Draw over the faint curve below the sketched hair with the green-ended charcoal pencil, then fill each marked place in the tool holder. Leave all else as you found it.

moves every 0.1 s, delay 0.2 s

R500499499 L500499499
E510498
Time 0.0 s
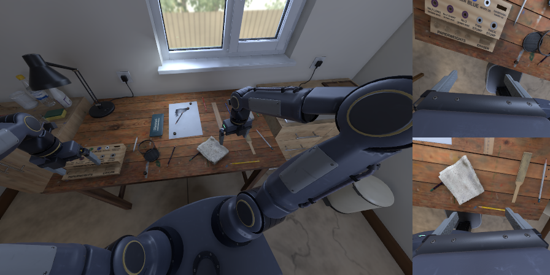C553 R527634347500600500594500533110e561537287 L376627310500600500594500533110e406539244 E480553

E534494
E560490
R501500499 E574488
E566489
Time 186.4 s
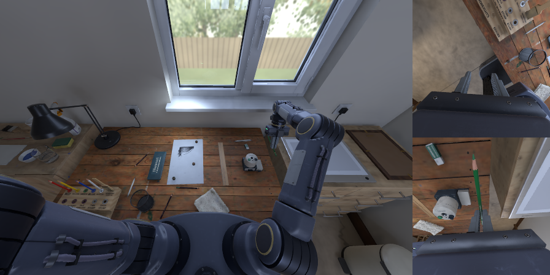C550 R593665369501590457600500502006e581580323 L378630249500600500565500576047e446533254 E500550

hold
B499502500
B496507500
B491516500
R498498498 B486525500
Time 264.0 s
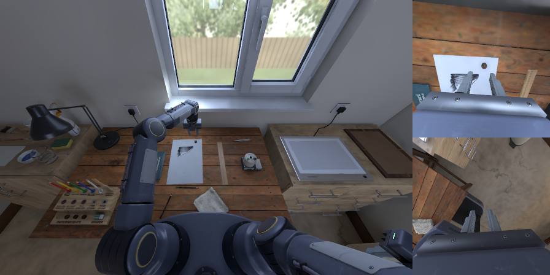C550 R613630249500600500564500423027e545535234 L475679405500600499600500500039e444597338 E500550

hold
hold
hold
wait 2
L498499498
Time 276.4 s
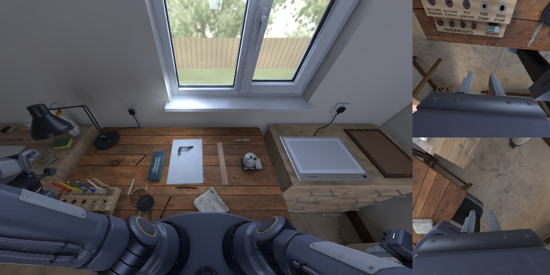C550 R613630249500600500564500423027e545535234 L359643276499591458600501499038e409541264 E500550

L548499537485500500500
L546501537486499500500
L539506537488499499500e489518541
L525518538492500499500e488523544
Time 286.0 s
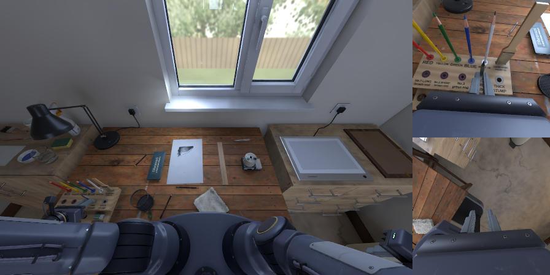C550 R613630249500600500564500423027e546536234 L355678302500571570600500500007e381562256 E500550

L500500500
L500500500
L501504500
L501509500
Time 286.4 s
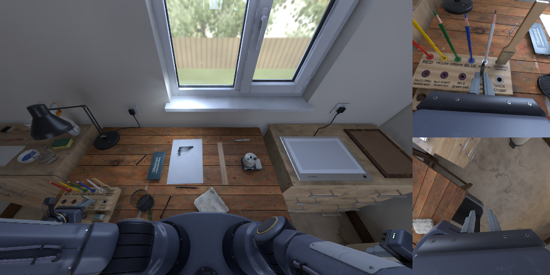C550 R613630249500600500564500423027e546535234 L355678302500571571600500500007e380563255 E500550

L500509500
L500507500500500500516
hold
hold
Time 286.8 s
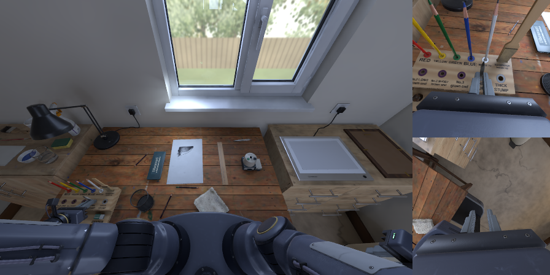C550 R613630249500600500564500423027e546535234 L355682302500571571600500500007e379566255 E500550

hold
hold
hold
L504491486499501500500
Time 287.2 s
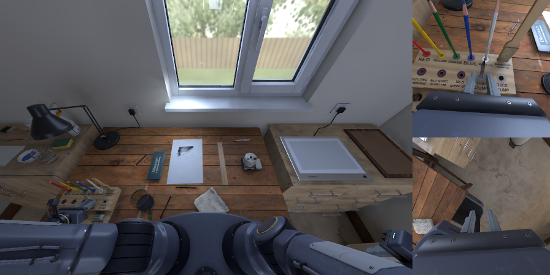C550 R613630249500600500564500423027e546535234 L355682302500571571600500500023e378566255 E500550

L509483475498503500503
L523481480493507501500
L538485493489513501506
L550487505485517502500
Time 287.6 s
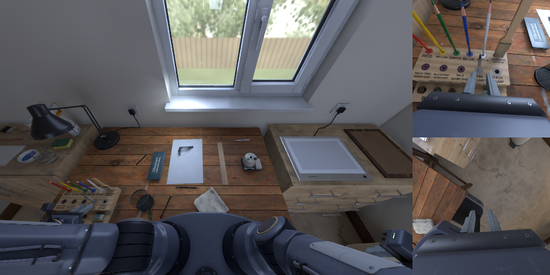C550 R613630249500600500564500423027e546535234 L358678296502573569600500497024e381563254 E500550

L558488511482520503503
L561488515482521504500
L559489514483521506503
L553489512484519507500
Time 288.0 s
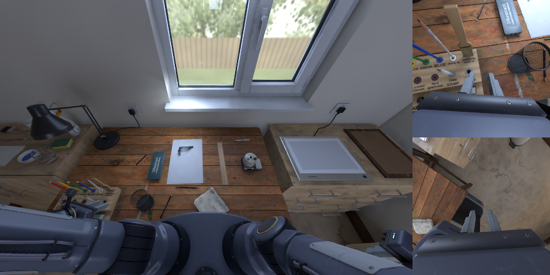C550 R613630249500600500564500423027e546535234 L377673297513585551597500475032e395550259 E500550

L546490510487517506500
L541491509489515506500
L539492509489514507500
L540492510489514508500
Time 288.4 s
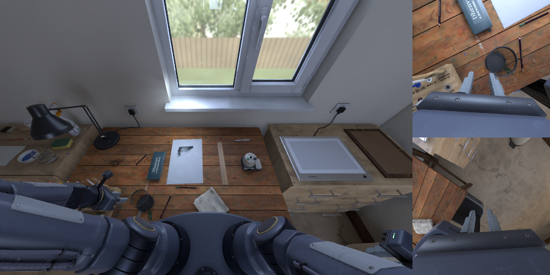C550 R613630249500600500564500423027e545535234 L402668303515596524584500446035e409541261 E500550

L541495510489515508503
L541500511490516509500
L544503512490517511500
L549508514490518513500
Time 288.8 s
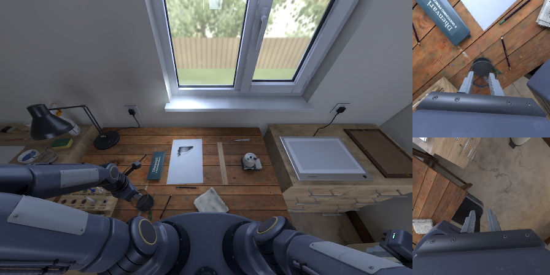C550 R613630249500600500564500423027e545535234 L419665307506600506570500429035e413539263 E500550

L552512515491519514500
L554513516492519515500e531522578
L555513516492520516500
L553513516494520517500
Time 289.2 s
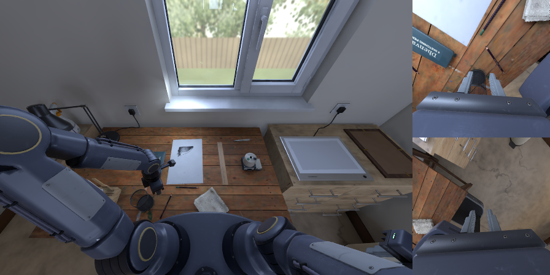C550 R613630249500600500564500423027e545535234 L441669313485599492547500412038e415544286 E500550

L554513517495520517500
L551512517496519516500
L546513516497518516500
L530515511499514512500
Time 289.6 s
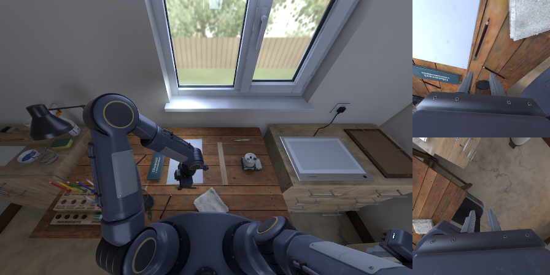C550 R613630249500600500564500423027e545535234 L464675320458590492519500402038e440557315 E500550

L512516506500508506500
L502512503500504503500
L500507502
L499503500500501500500
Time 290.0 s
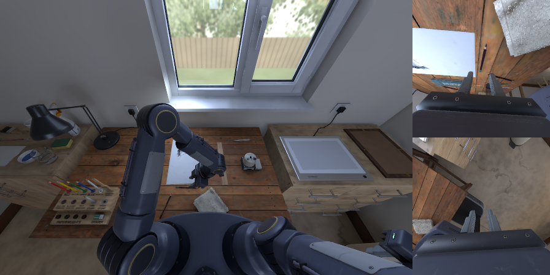C550 R613630249500600500564500423027e545535234 L475681325444583499502500400038e462568323 E500550

L499501500
hold
hold
L499500499
hold
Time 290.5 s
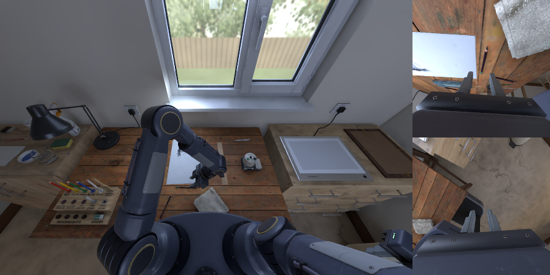C550 R613630249500600500564500423027e545535234 L475683325443582500500499400038e464570324 E500550

hold
hold
L499500499
L498500498
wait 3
L489512497501501500492
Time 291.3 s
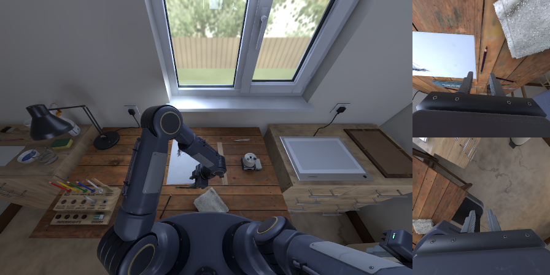C550 R613630249500600500564500423027e545535234 L475683325443582500500499400038e464570324 E500550

L480525496501502500485
L478527496500502500500
L482521496500502500483
L488516497
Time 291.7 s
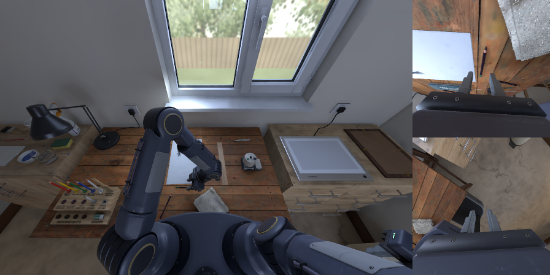C550 R613630249500600500564500423027e545535234 L469690324443582501498500400038e465573325 E500550

L494510499
L497505500e497505504
hold
L499500499
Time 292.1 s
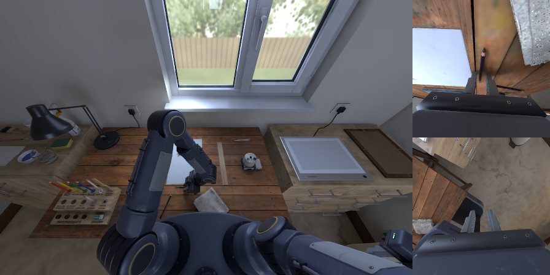C550 R613630249500600500564500423027e545535234 L465696324442582502497500400021e466577328 E500550

L499500499500500500479
hold
hold
hold
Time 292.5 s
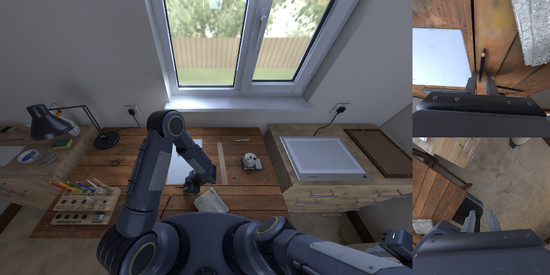C550 R613630249500600500564500423027e545535234 L465696323442582502497500400020e465578328 E500550

hold
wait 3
L498487499500500499500
L496474497500498497500
L490464492500494492500
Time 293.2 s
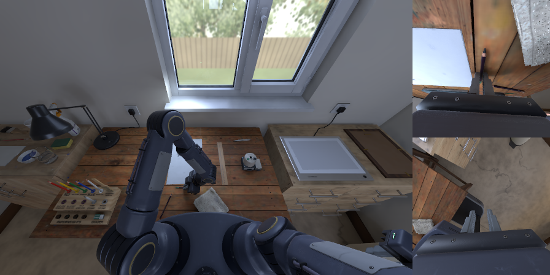C550 R613630249500600500564500423027e545535234 L465696323442582502497500400007e465578328 E500550

L484459487500490487500
L478457482501486482500
L475457480503483479500
L475458480504483478500
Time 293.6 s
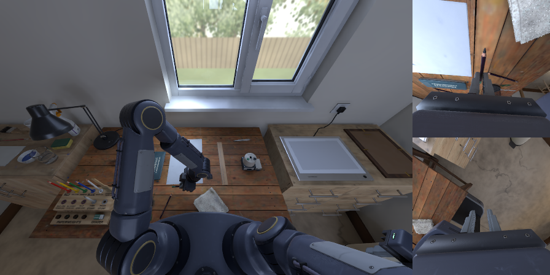C550 R613630249500600500564500423027e545535234 L461682320453588498505500400007e449563321 E500550

L476459481505484479500
L471464483506483481500
L464473486507482483500
L456484488506482486500
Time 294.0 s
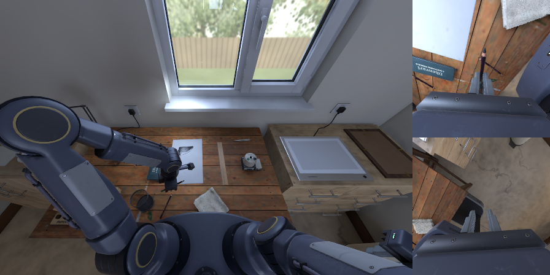C550 R613630249500600500564500423027e545535234 L451664312484599495529500404007e420544290 E500550

L448496490506481489500
L443504492506481492500
L441507492506481493500
L440507493507481493500
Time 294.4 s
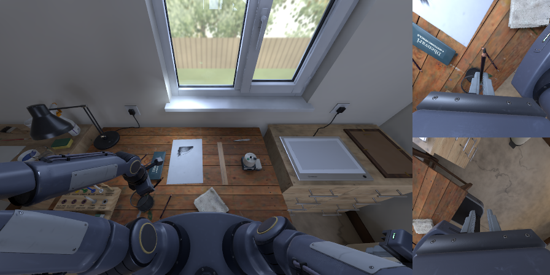C550 R613630249500600500564500423027e545535235 L433657307507600504555499416007e416538257 E500550

L440507493507482494500
L439507493507482495500
L440507493508481495500
L440507493508481495500
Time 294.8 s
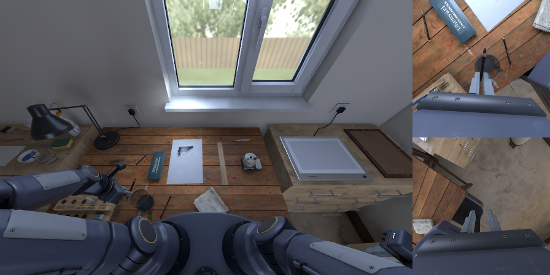C550 R613630249500600500564500423027e545535234 L407660304515597517576500435007e417537255 E500550

L439507493509481496500
L438507494510481497500
L439506494510481497500
L439506494510481498500
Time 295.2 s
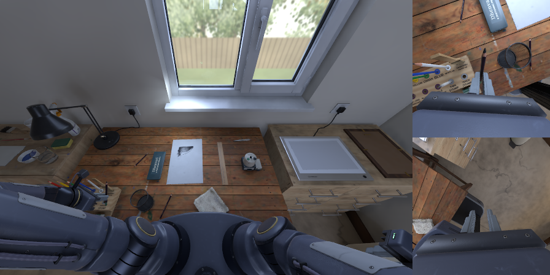C550 R613630249500600500564500423027e545535234 L381663301515593533592499460007e409541264 E500550

L440506494510481499500
L448507498510484499500
L459509505510487499500
L476510512509492500500
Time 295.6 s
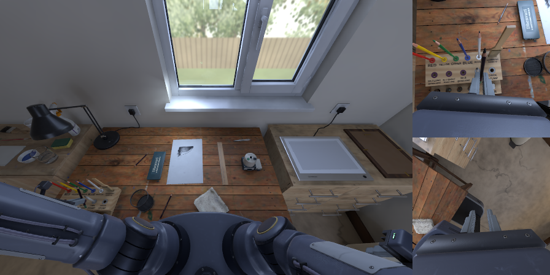C550 R613630249500600500564500423027e546535234 L357665299508588548599500483007e395550269 E500550

L491510517508497501500
L499508516506499501500
L501505511
L502502506502500500500
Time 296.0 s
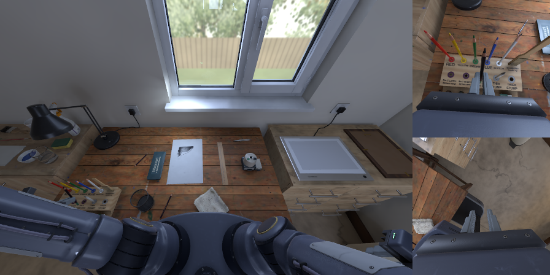C550 R613630249500600500564500423027e546535234 L342670302500579561600500499007e386559269 E500550

L502501503
hold
hold
hold
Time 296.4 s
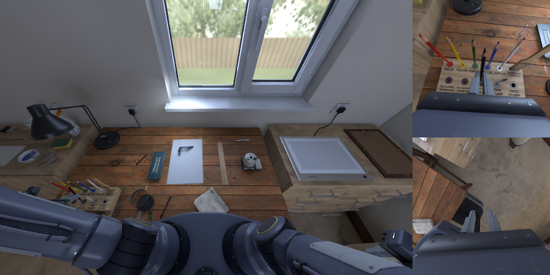C550 R613630249500600500564500423027e546535234 L342672306500577564600500500007e384561270 E500550

hold
L501499500
L502499501
hold
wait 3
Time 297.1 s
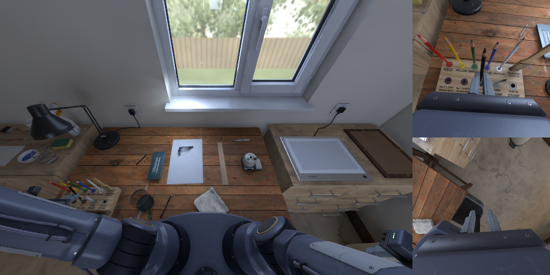C550 R613630249500600500564500423027e546535234 L342672306500577564600500500007e384561270 E500550

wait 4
L501502499
L501506499
L501506499
L500503500
hold
L501501501
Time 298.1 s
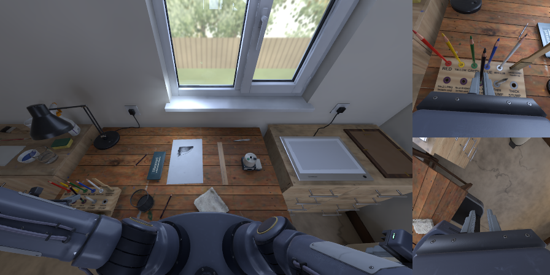C550 R613630249500600500564500423027e546535234 L343674306500577564600500500007e383562270 E500550

L501501501
L501501501
L501501498504500500500
L501502496507500500500
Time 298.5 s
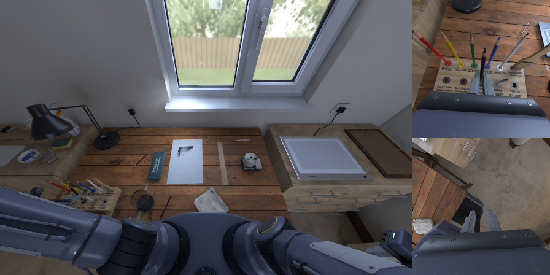C550 R613630249500600500564500423027e546535234 L342674306500577564600500500007e383562270 E500550

L500501497506500500500
hold
hold
hold
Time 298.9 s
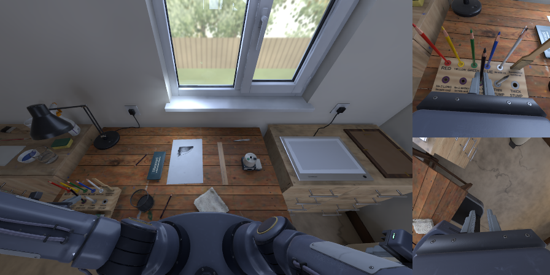C550 R613630249500600500564500423027e546535234 L343675305500572569600500500007e380565268 E500550

L501502497506500500500
L501505493512500500500
L500508494512500500500
L500510496509500500500
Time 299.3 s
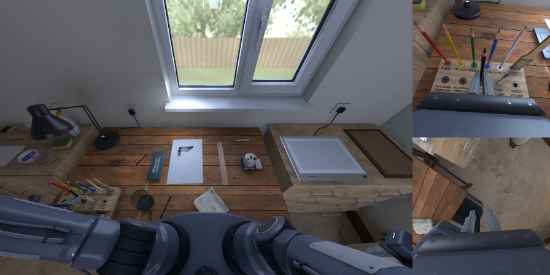C550 R613630249500600500564500423027e545535234 L342676304500568574600500500007e379566267 E500550

L501511498506500500500
L501511499
L501509500501500500500
L501507500501500500516
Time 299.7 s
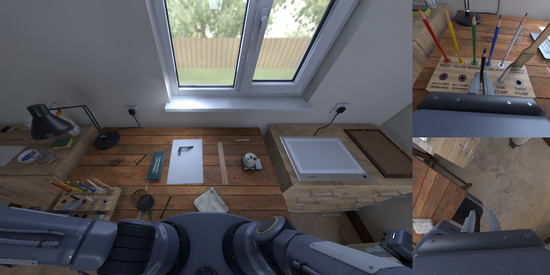C550 R613630249500600500564500423027e546535234 L342681303500558581600500500007e373574263 E500550

hold
hold
hold
hold
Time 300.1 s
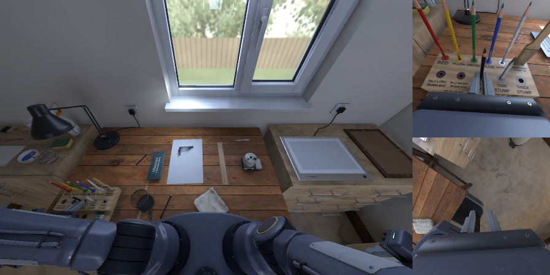C550 R613630249500600500564500423027e546535234 L343683303501557582600500500007e371577263 E500550

hold
hold
hold
R490505521497488503503 L502489484499499500500
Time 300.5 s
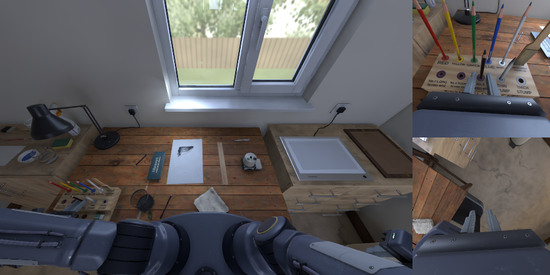C550 R613630249500600500564500423027e546535234 L343683303501557582600500500023e371577263 E500550

R478511542495476505506 L504478468497497500500
R475513549494471505500 L510470463494493500500
R474513550493471505508 L517464465490489499500
R475513551492471504500 L524459466486486498500
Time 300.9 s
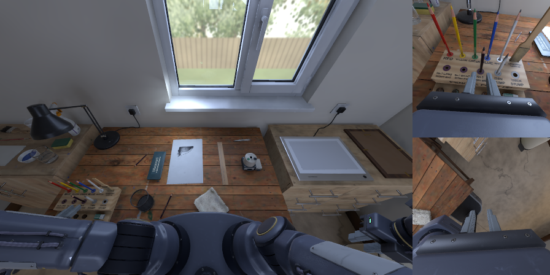C550 R607633261496600495580500439030e548536234 L344677294498560580600500503023e374573260 E500550

R476513549492472503500 L527458468484484497500
R476513549493472502500 L529457466482481496500
R477513548493472502500 L530458465481480494500
R480513547493475501500 L529461465481481491500
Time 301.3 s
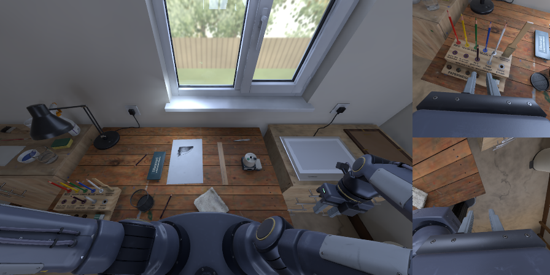C550 R596638282497598481598499479035e561536239 L353660279483576563597500526023e394550259 E500550

R481514546494478500503 L527463465482482490500e574478491
R481515546494478500500 L525466465481481488500e564487500
R480516548493477499500 L525467464479480486500e552494509
R480516550494477498500 L525469464479480483500e534497514
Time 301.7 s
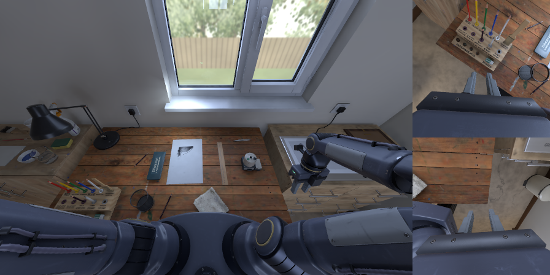C550 R587644303505595470599500516035e575538257 L366643264480591535585499552023e427534255 E500550

R479516551494476497500 L525472465479480481500e518499516
R480516550494476496500 L517481475485486486500
R480515550495477496500 L507492489494494494500
R480515551495476496500
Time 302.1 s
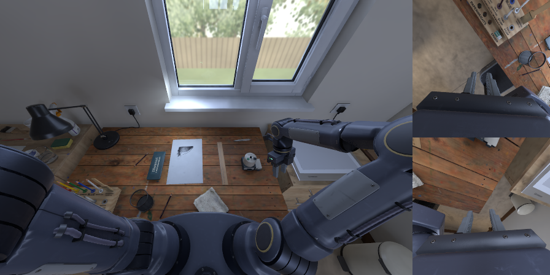C550 R578651324520591465587500549038e583547283 L376630249497600503567500574023e444533260 E500550

R481516552495476495500
R481516552496477494500
R481516552496477494500
R483517551497478494500
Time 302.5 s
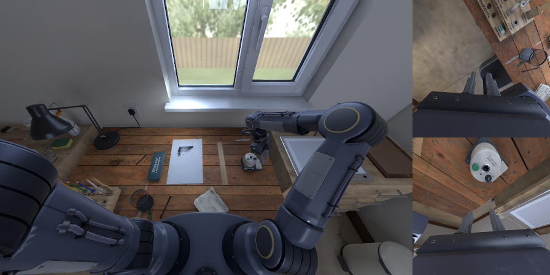C550 R571657344536587466568500573038e578559307 L377629248500600500565500576023e444533261 E500550

R483518552498479494500
R483519553498480494500e470537531
R484519553498480494500
R485519553499481494500
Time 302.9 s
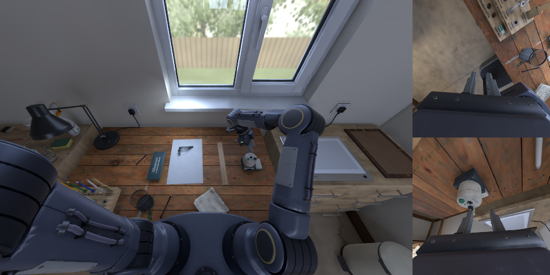C550 R562666370555581478537500593038e565573325 L377629248500600500565500576023e444533261 E500550

R484519554500481494500
R485520553501481494500
R487520551501482494500
R494518538501486495500
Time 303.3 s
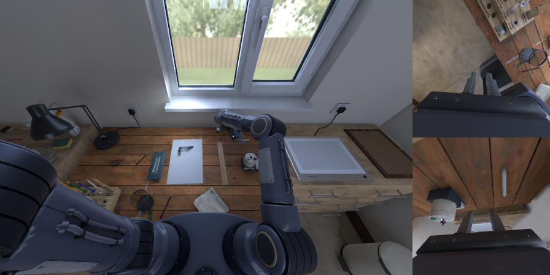C550 R554675393566575493510501600038e550591335 L377630248500600500565500576023e444533260 E500550

R503516524501491497500
R508511514501495499500
R507506507
R504503503501499500500
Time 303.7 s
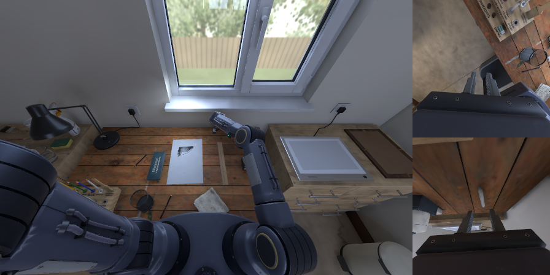C550 R552682407570571504493501600038e539607339 L377630248500600500565500576023e445533260 E500550

hold
R501500500
hold
hold
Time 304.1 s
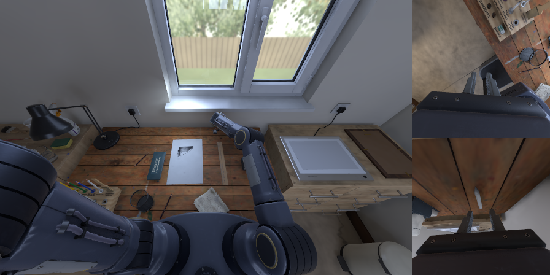C550 R554684409571571506491500600038e539610339 L377630248500600500565500576023e444533260 E500550

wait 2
R501499498
L500500498
R501499498
hold
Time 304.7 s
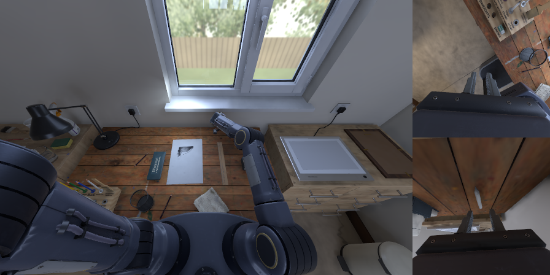C550 R554684409570571506491500600038e539610339 L377630248500600500565500576023e444533260 E500550

hold
R512511498500499500494
R523521498500498500488
R526523498
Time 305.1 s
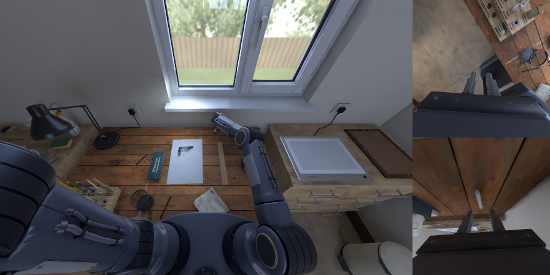C550 R554685409570571506491500600038e539609339 L377630247500600500565500576023e444533260 E500550

R521519499500499500487
R514514499
R508509499
R503503500
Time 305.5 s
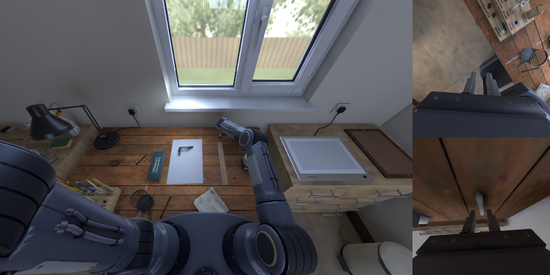C550 R564694408571570508489500599025e544613340 L377630247500600500565500576023e444533260 E500550

hold
hold
R500499499500500500475
hold
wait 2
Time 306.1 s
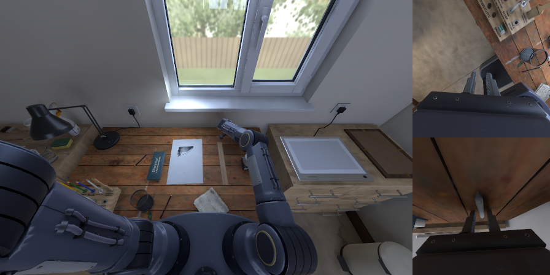C550 R565696408571570508489500599025e545615340 L377630247500600500565500576023e444533260 E500550

hold
hold
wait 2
R500485499e505491500
R500469499
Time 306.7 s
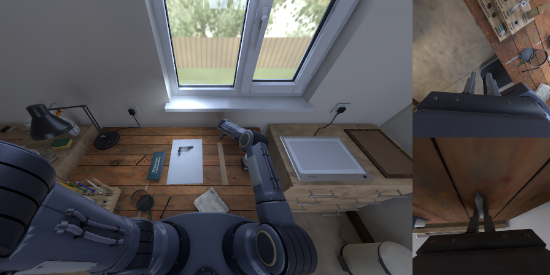C550 R565696408571570508489500599011e545615340 L377630248500600500565500576023e444533260 E500550

R501453499
R501450498
R501466499
R501487499
